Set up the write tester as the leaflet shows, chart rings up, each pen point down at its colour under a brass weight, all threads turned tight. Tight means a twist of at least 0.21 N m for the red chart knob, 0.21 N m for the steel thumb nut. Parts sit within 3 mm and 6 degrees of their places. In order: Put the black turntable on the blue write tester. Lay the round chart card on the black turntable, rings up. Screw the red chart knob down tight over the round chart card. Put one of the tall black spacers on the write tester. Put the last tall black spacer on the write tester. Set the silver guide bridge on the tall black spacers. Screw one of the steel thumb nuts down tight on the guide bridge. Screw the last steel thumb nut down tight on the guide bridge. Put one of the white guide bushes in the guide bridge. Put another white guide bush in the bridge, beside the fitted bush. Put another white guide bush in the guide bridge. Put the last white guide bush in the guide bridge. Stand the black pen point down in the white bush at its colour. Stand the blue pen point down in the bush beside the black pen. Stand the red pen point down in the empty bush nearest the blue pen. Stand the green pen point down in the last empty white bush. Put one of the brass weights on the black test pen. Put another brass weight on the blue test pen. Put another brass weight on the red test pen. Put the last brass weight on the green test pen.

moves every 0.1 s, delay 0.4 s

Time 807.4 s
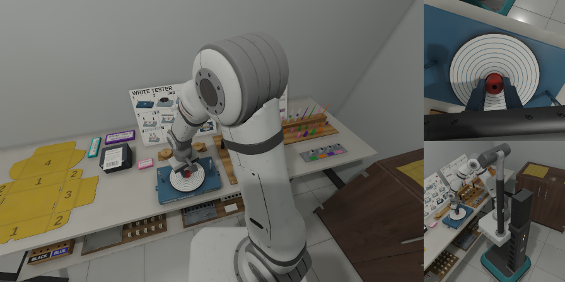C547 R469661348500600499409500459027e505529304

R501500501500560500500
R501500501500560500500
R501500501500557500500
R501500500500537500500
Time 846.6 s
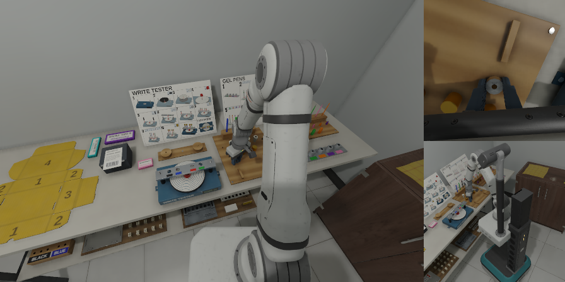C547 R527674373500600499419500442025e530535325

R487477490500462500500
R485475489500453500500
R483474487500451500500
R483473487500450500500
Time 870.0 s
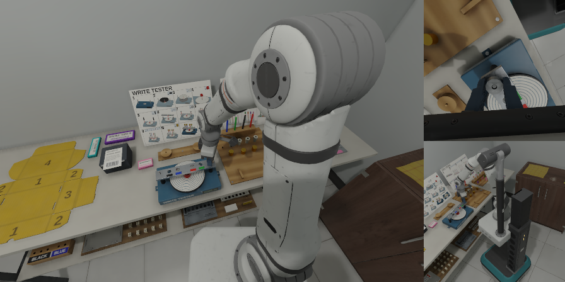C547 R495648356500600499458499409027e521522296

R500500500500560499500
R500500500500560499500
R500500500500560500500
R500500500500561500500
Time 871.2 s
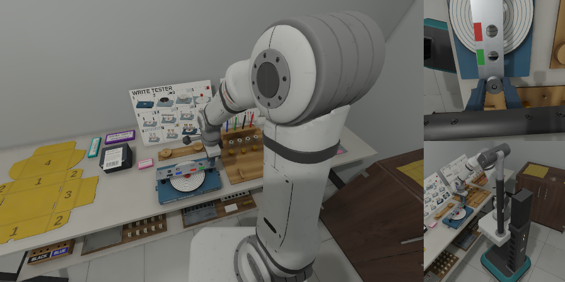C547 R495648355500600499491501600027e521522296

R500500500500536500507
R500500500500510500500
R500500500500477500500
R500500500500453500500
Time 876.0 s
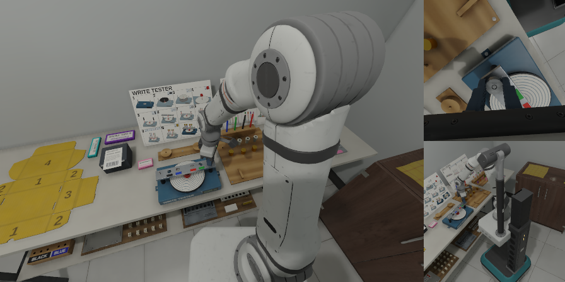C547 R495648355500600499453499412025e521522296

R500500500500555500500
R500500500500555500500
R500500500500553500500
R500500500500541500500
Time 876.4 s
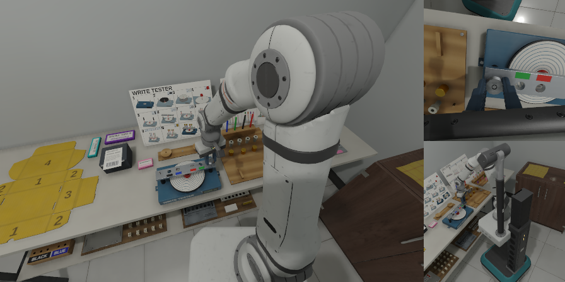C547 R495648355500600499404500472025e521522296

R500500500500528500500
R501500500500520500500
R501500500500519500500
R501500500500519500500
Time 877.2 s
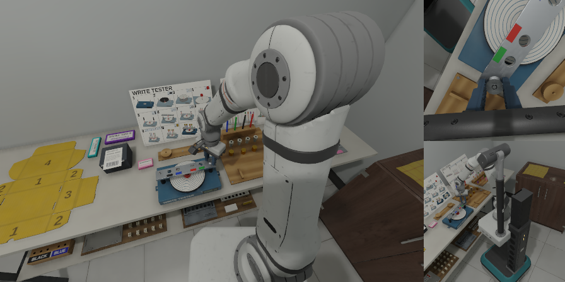C547 R495648355500600499425501566025e521522296

hold
hold
R501500500500500500513
hold
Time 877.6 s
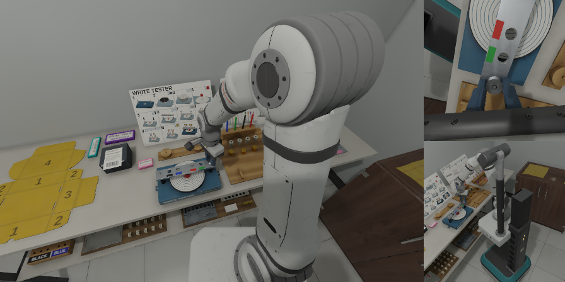C547 R495648355500600499442501582025e521522296

hold
hold
hold
hold
R499500500500493500500
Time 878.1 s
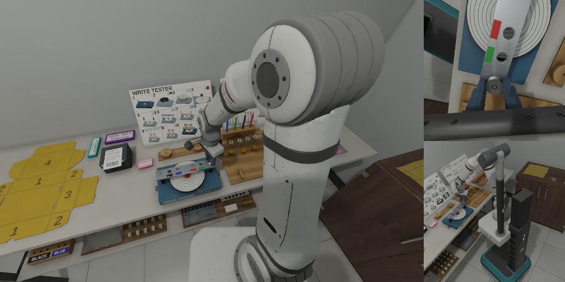C547 R495648355500600499443501582035e521522296

R499500500500487500480
R499499500500490500500
R500499500500496500500
hold
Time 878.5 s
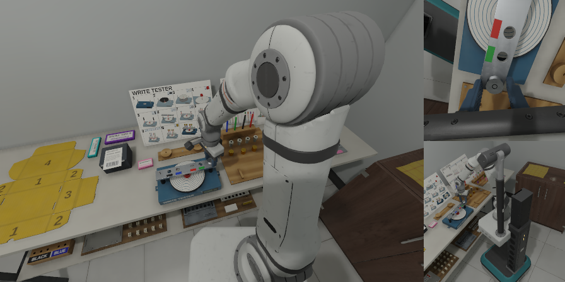C547 R495648355500600499440501580038e521522296

hold
hold
hold
R500500501500500500490
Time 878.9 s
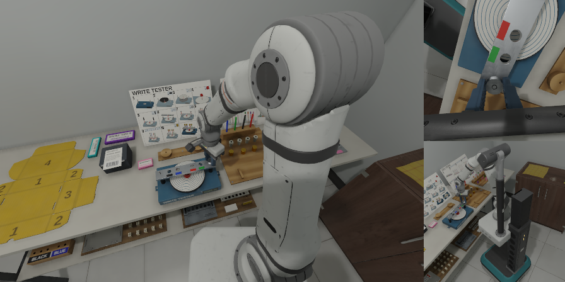C547 R495648355500600499433501574026e521522296

hold
hold
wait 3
R499500500500505500500
R499500500500509500500
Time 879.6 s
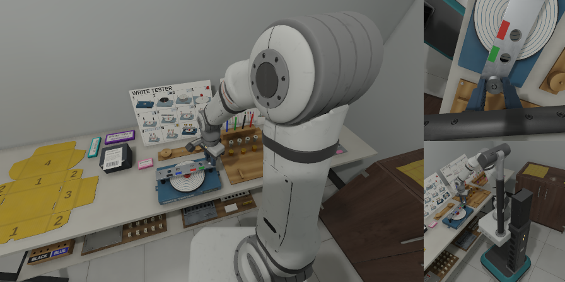C547 R495648356500600499433501574025e521522296

R499500500500507500500
hold
hold
R499500500500508500500
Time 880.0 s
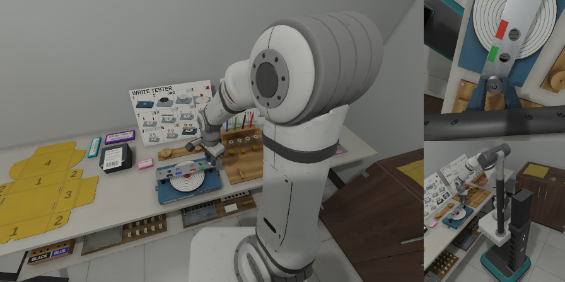C547 R495648356500600499438501578025e521522296

R499500500500516500500
R499500500500519500500
R499500500500518500500
R499500500500512500500
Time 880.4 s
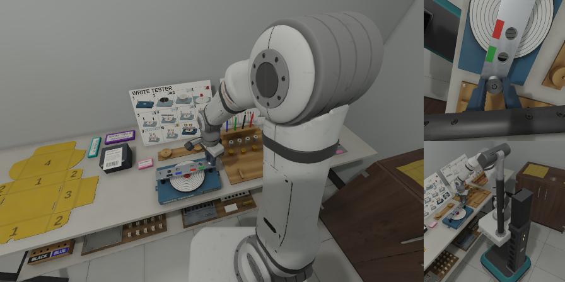C547 R495648356500600499443501582025e521522296

hold
hold
R500500500500502500513
hold
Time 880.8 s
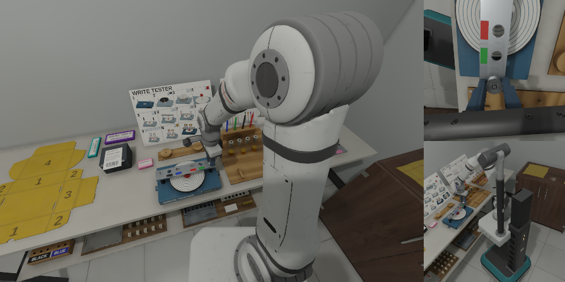C547 R495648356500600499462501593025e521522296

R500500500500501500500
hold
hold
hold
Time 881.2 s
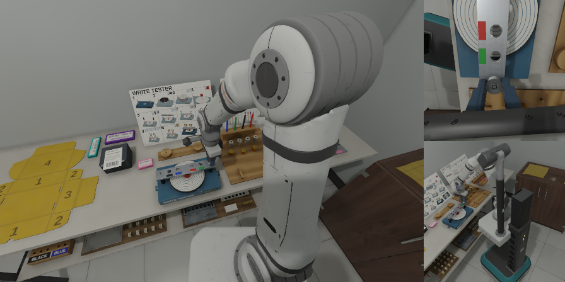C547 R495648356500600499464501593032e521522296

R501491501
R506483502500498500504
R520483507500490500500
R535489513500481500500
R545499518500474500500
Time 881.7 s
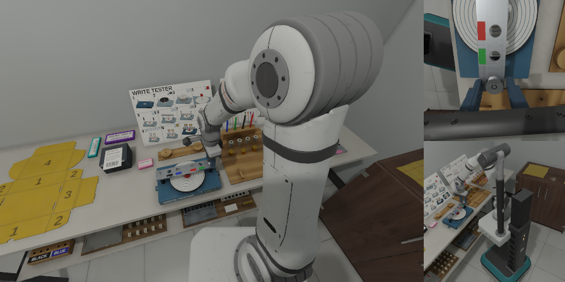C547 R495647356500600499464501593038e522522295

R550508520500471500500
R553516520500469499500
R554519521500468499500
R554520521500468499500
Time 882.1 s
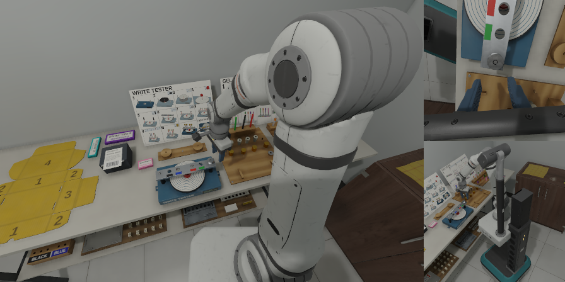C547 R507642361499600499443501582042e526521294

R554519521500469500500
R554519521500469500500
R555520521501468499500
R555520521501468499500
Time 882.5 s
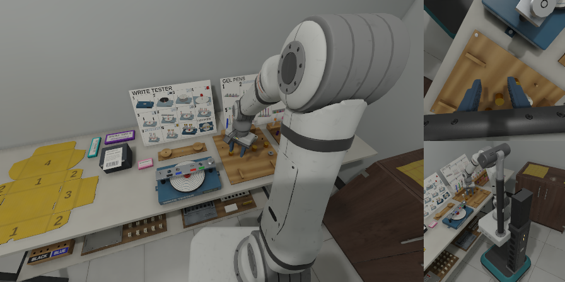C547 R529649369499600499413500549042e532524304

R554520521500469499500
R550519520500471499500
R545517518500473499500
R534512513501480500500
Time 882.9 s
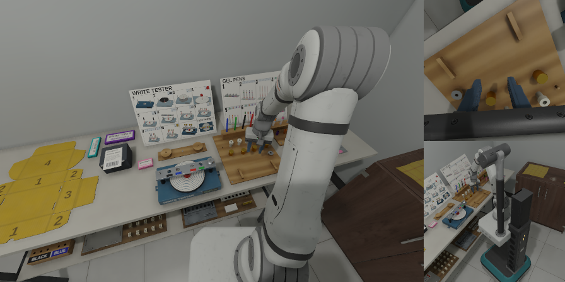C547 R552657378499600499400499505042e542530315

R523508509501487500500
R511504504500493499500
hold
R500500500
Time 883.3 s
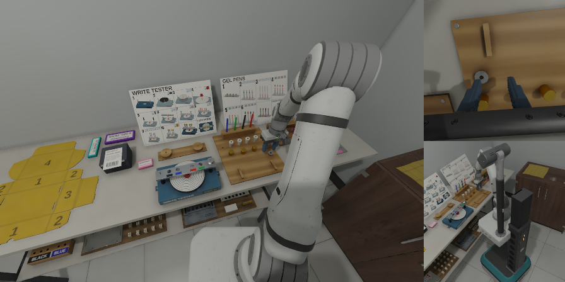C547 R570664385499600499405499469042e552537324

hold
R500500500500501500500
R500504500501504500500
R500510500501507500500
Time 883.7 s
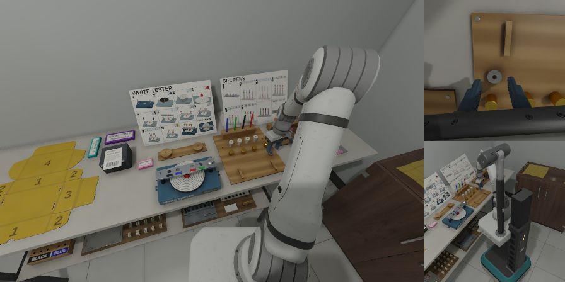C547 R573665386500600499407499463042e553538326

R500514500500508500500
R499516500500507500500
R499516500500504500500
R500513500
R500508500
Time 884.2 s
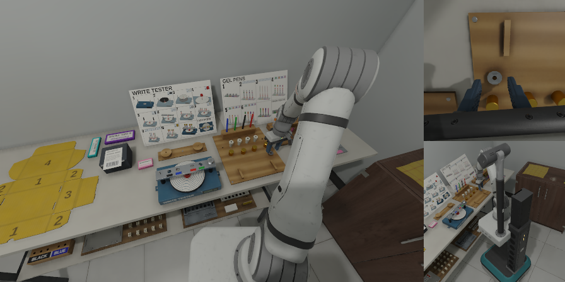C547 R573668386500600500405500469042e554540327

hold
hold
R500499500500500500479
hold
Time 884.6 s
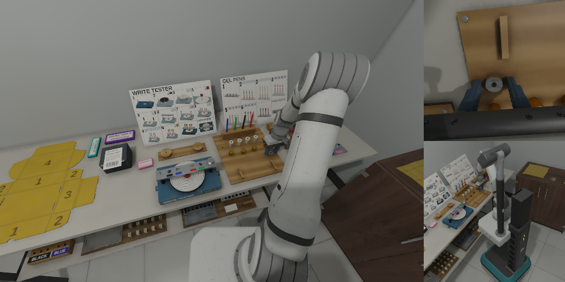C547 R573674386500600499403500474042e555543330

hold
hold
hold
hold
R500500500500500500491
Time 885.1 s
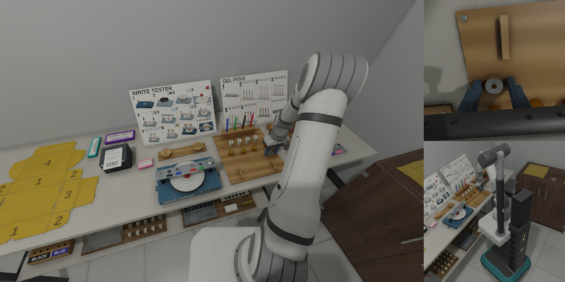C547 R573674386500600499403500474037e555543330

hold
hold
R496493498500497500504
R490486495500491500500
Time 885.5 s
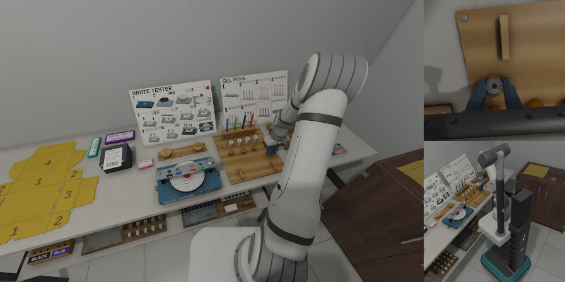C547 R573674386500600499403500474025e555543330

R474480490500479500500
R459479484500467500500
R449477480500459500500
R445475478500455500500
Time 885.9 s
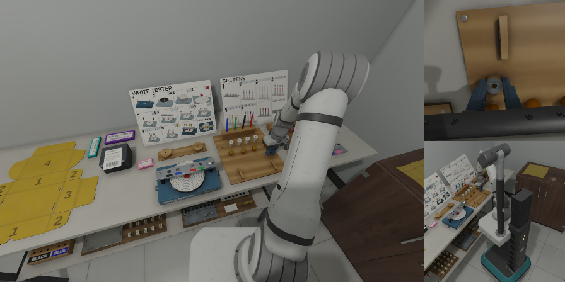C547 R571672385500600500405500469025e553541328

R443474477500453500500
R442474477499453500500
R442474477499453501500
R442474478499452501500
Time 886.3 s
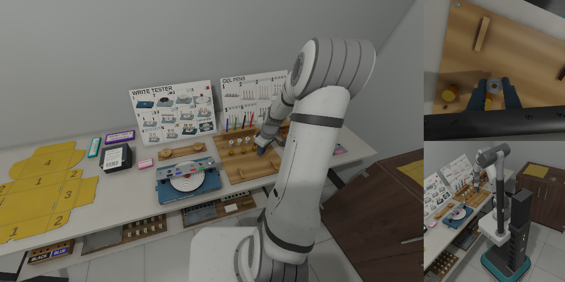C547 R552662378500600500436500423025e542532318

R442475477499452501500
R441477477500451500500
R440481477500451501500
R439484477499452501500
